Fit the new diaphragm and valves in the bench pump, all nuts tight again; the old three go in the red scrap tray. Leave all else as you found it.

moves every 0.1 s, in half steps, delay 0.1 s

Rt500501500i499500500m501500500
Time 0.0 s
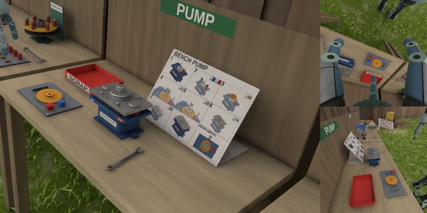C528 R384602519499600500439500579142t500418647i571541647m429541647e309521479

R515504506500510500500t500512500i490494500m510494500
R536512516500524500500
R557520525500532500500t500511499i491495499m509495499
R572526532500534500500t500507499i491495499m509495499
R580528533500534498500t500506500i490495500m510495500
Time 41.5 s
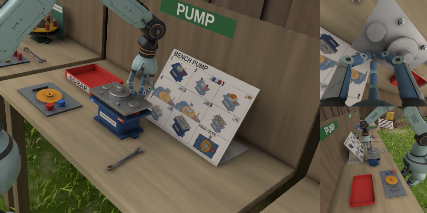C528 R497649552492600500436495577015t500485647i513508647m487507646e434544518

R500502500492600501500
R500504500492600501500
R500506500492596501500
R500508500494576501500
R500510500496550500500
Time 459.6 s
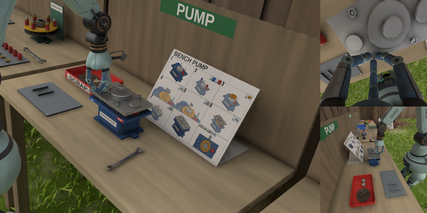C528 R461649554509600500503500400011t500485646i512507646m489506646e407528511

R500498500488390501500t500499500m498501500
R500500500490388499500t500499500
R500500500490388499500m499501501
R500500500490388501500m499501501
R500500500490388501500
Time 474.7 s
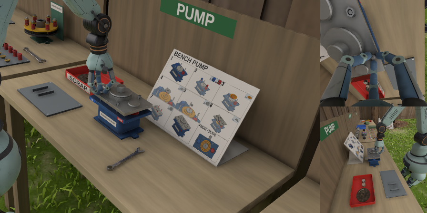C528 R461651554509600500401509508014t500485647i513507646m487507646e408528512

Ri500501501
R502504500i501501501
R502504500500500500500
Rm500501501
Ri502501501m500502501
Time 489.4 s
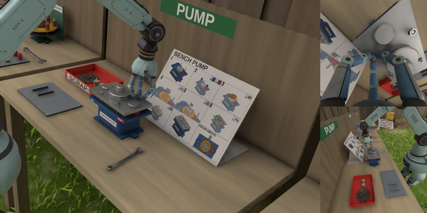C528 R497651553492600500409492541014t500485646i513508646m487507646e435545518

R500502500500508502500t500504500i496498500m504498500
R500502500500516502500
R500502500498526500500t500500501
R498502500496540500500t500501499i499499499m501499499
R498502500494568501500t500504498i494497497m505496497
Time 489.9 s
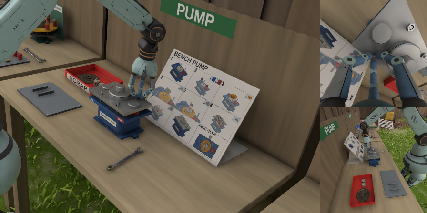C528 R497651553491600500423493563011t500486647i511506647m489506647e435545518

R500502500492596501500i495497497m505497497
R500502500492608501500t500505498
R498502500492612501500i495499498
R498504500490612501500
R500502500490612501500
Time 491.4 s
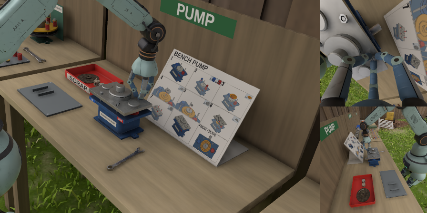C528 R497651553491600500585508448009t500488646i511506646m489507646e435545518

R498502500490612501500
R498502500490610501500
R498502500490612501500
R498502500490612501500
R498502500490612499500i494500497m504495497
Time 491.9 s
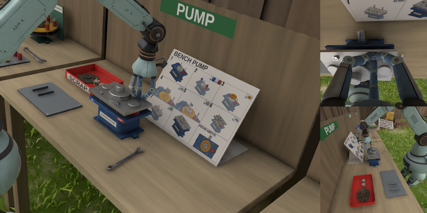C528 R497651553491600500487499401009t500487646i511506646m489506646e435545518

R498502500492612499500
R498502500492612501500
R498502500492604501500
R500504502494566501500m501495499
R500502500498522500500
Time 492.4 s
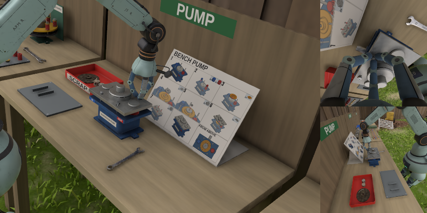C528 R497651553491600500420493440009t500487646i511507646m490506646e435545518

hold
Ri495497498m504496498
Rt500503499i497498499m503497498
R498496500500492500500t500501500i499499500m501499500
R500492500500480500500t500499500i501501500m499501500
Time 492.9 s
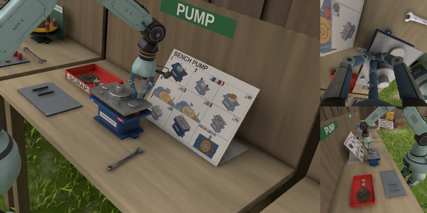C528 R497651552491600500420493440010t500486647i510507646m489505646e435545518

R500490502504444500500
R500492500508408499500
R500496500510392499500t500499500m498501500
R500496500508388499500i501500500m498501500
R500498500508388499500t500499500i502500500
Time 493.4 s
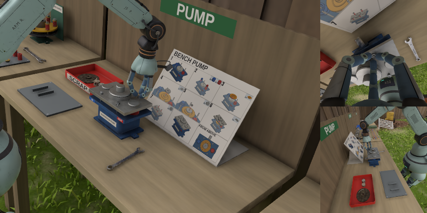C528 R497649553492600500497500400013t500486646i511508646m487507646e434544518

R500498500508388501500t500499500m499501500
R502500500510388501500
R502500500510388501500
R500500500508388499500
R500500500508390499500
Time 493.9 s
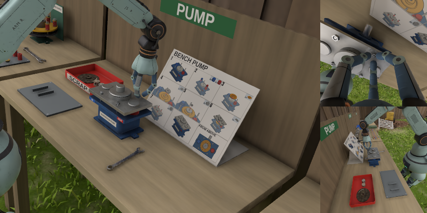C528 R497649553491600500579507439015t500485646i513508646m487507646e434544518

R500500500510388499500
R500500500510388501500
R500500500508388501500
R500500500508388499500
R500500500510388499500
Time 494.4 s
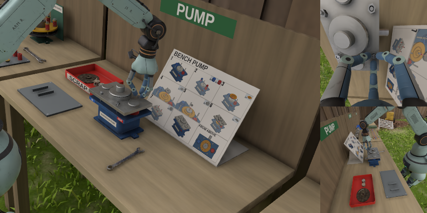C528 R497649553492600500588507548015t500485646i513508646m487507646e434544518

R500500500508390501500
R500500500508388501500
R500500500510390499500
R500500500510388499500
R500502500508390499500
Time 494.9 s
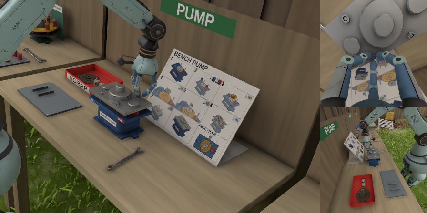C528 R497649553491600500502500600015t500485646i513508646m487507646e434544518

R500502500508388499500
R500504500508388499500
R498504500508388499500
R498506500508392501500
R500508500506420501500
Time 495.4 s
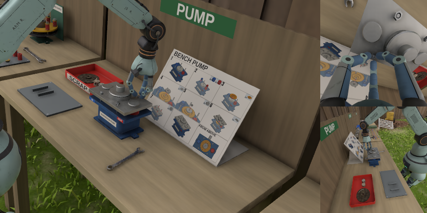C528 R497650553491600500422493562015t500485646i513508646m487507646e435545518

R500512500504448500500
R500508500502474500500
hold
Ri500500501
hold
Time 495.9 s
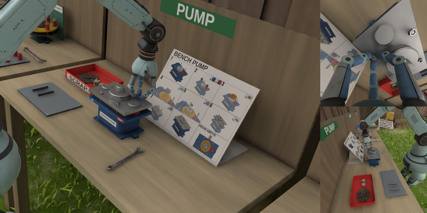C528 R497651553491600500409492540015t500485646i513508647m487507646e435545518

R500502500500502500500t500504501i497498501m504498501
R500502500500510500500i496497500
R498502500500518500500t500504500i495497499m504498500
R498504500498526500500t500501499i498499499m502499499
R498504500496540500500t500505498i494497497m506497497
R498504500494568501500t500506497i493497496m507496496
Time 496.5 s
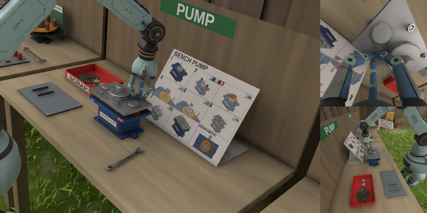C528 R497651553492600500418493557010t500487647i511506647m489507647e435545518

R498504500492598501500
R498504500492612501500i494497497
R498504500492614501500t500505498
R498504500492614501500
R498504500490614501500i495498498m505495497
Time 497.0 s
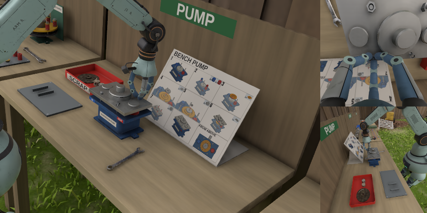C528 R497651553492600500502500600009t500487647i510506646m490507647e435545518

R498504500490614501500
R498504500492614501500
R498504500492614501500
R498504500490616501500
R498504500490614501500
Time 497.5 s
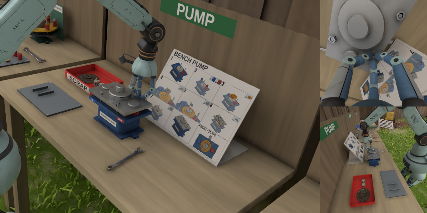C528 R497651553492600500587507549009t500488647i511506647m489507647e435545518

R498504500492614501500
R498502500492614501500i494498497m505494497
R498502500490614501500
R500504500490614501500
R498504500492614501500
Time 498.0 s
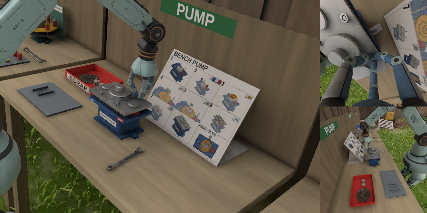C528 R497651553491600500585507448009t500488647i510506646m489506647e435545518

R498502500492612501500
R498502500490616501500
R498504500490614501500
R498502500492614501500
R498502500492614501500
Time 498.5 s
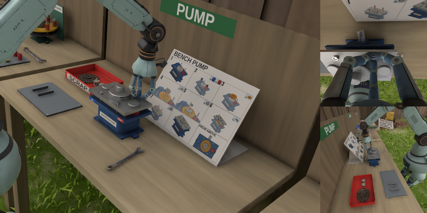C528 R497651553491600500498500400009t500488647i511506646m489506647e435545518

R498504500490614501500
R498504500490614501500
R498504500490606501500
R498504500494568501500
R498504500498528500500
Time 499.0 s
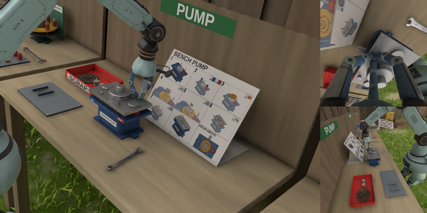C528 R497651553491600500420493440008t500488647i511506647m490505646e435545518

hold
hold
R500498500500494500500t500504498i495498498m503497498
R500492500500482500500t500501499i498499499m501499499
R500492500504446500500t500499500i501501500m499501500
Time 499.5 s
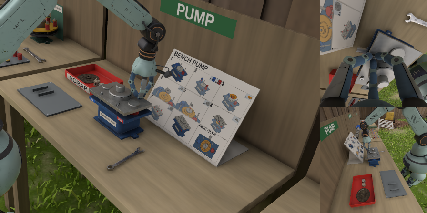C528 R497650553492600500427494432005t500489646i509506646m491504645e435545518

R498494500508410501500t500496501i504502501m496503501
R500496500508392501500i504502501
R502496500508388499500t500497500
R500498500510388499500m499502500
R500498500510390499500
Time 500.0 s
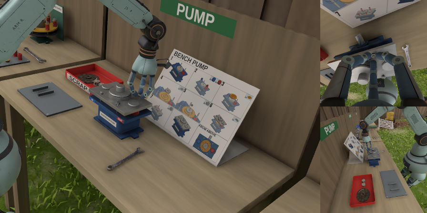C528 R497649553491600500509501400014t500485647i513508647m487507647e434544518

R500500500508390499500
R500500500508388499500
R500500500508388501500
R500500500508390501500
R500502500510388501500
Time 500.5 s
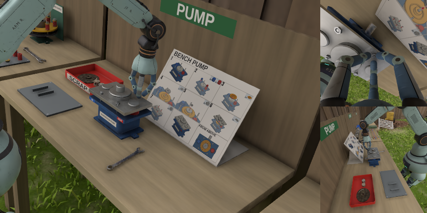C528 R497649553491600500594508467015t500484647i513508647m487508646e434544518

R500500500510388499500
R500500498508390499500
R500500500508390499500
R500500500508390501500
R500500500508390501500
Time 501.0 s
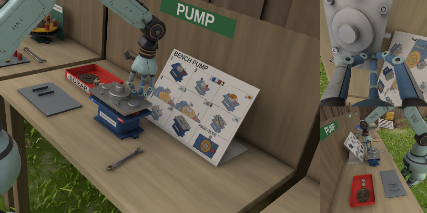C528 R497649553491600500582507557015t500484647i513508647m487508646e434544518

R500500500510388499500
R500500500510388499500
R500500500508388499500
R500502500508388499500
R500502500508390501500
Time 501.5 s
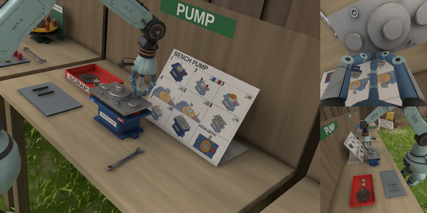C528 R497649553491600500481498598015t500484647i513508647m487508646e434544518

R500502500508388501500
R500504500508390499500
R500506500510394499500
R498508500508418499500
R498512500504448500500
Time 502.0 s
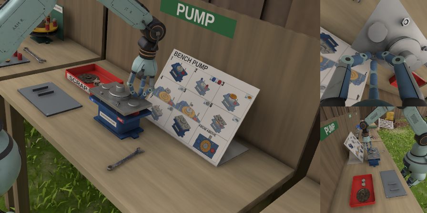C528 R497651553491600501412492547015t500484647i513508647m487508646e435545518

R500508500502474500500
R500504500500492500500
hold
hold
R500504502500508500500t500504501i495497500m504498500
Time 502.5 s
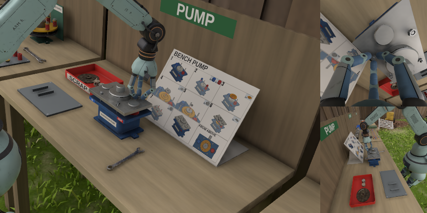C528 R497651552492600500409492541014t500485646i513508647m487508646e435545518

R500504502498518500500
R500504500498528500500t500499500m504497500
R498504500496540502500t500501499i498498498m501499499
R498504500494568503500t500505498i493496496m505496497
R500504500492598501500t500506498
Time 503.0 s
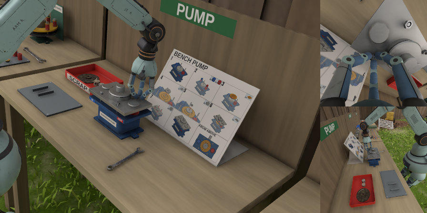C528 R497651553491600500428494569009t500486646i511505647m489506647e435545518

R500504500492610501500i494498497
R498504500492614501500i494498497
R498504500490616501500
R500504500490614501500
R500504500490616501500
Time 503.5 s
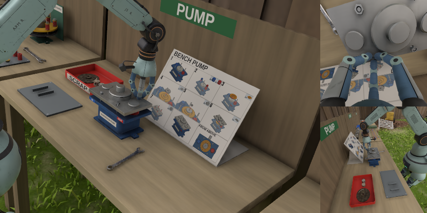C528 R497651553491600500522502598008t500487647i510505646m489507646e435545518

R498504500490616501500
R498504500490614501500
R498504498492612501500
R498504498492614501500
R498504500490616501500m504495497
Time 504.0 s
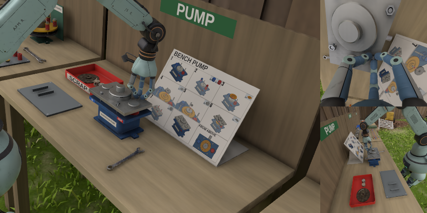C528 R497651553491600501598508519008t500488646i510506647m490507646e435545518

R498504500490616501500
R498504500490612501500
R498504498490614501500
R498504498490614501500
R498504498490616501500
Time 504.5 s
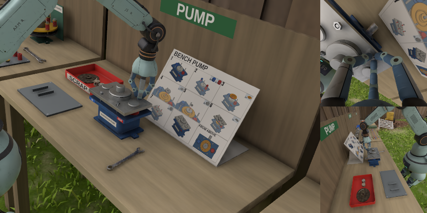C528 R497651553491600500574506433008t500488646i510506646m489507646e435545518

R498504500490616501500
R498504500492614501500
R496504500492614501500
R496504500490614501500
R498504500490614501500
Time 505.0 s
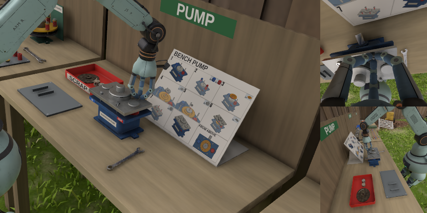C528 R497651553491600500468498405007t500488646i511506646m490505645e435545518

R498504500490616501500
R498504500490608501500
R498504500494568501500i493498497m503498499
hold
hold
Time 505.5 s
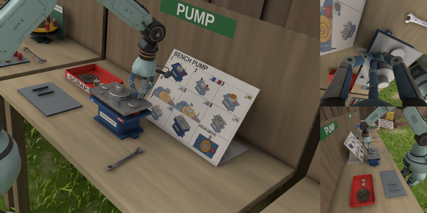C528 R497651552491600500420493441007t500488646i510506646m491505645e435545518

Rm502499499
hold
Ri495498498m502500500
R498500500500496500500t500501499i498499499m501500500
R498494500500484500500t500499500i501500500m499500500
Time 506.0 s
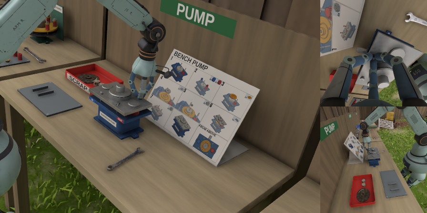C528 R497651552491600500422493438007t500488646i510506647m491505645e435545518

R498492500504450500500t500497500i502501500m498501500
R500494500508412501500
R502496500508394501500i503502500
R502496500508388499500m498501501
R500496500510386499500m498502501
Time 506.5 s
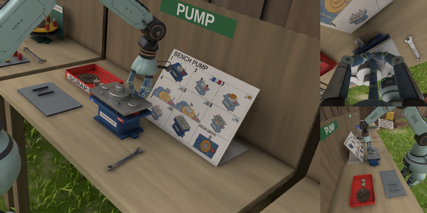C528 R497650553491600500485499401012t500485646i513507646m489506645e434545518

R498498500510388499500
R500500500508388499500
R500500500508388501500
R500500500508390501500
R500500500510388499500
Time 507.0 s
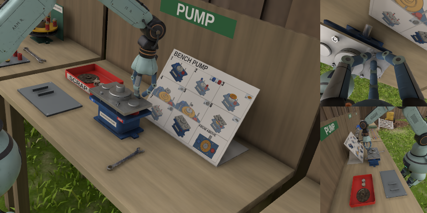C528 R497649553491600500584507446014t500485646i514508646m487507646e434544518

R500500500510388499500
R500500500508388501500
R500500500508390501500
R500500500508390499500
R500500500510388499500
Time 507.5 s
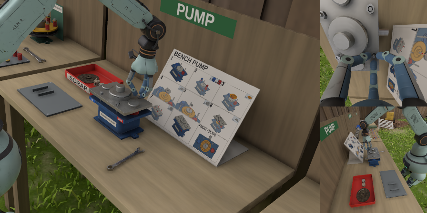C528 R497649553492600500588507546014t500485646i514508646m487507646e434544518

R500500500510388501500
R500500500508390501500
R500502500508388499500
R500502500508388499500
R500500500510388499500
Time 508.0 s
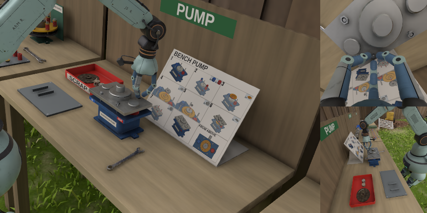C528 R497649553491600500504500600014t500485646i514508646m487507646e434544518

R500502500510390499500
R500504500508390499500
R500504500508388499500
R500504500508390501500
R500508500506416499500
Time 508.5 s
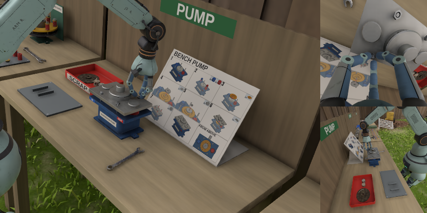C528 R497650553491600500422493563014t500485646i514508646m487507646e435545518

R498512500504446500500
R498508500502474500500
hold
Rt500499501
R500504500500500500500
hold
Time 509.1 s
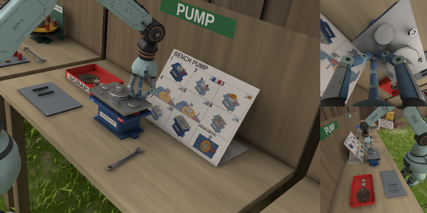C528 R497651552492600500409492541014t500486646i514508646m487507646e435545518

Rt500498501i496498500m503498500
R500504502500508502500
R500504502498516502500i496498500m504498500
R500504500498526500500i496497500m500500501
R500504500498538500500t500501500i497499499m502498499
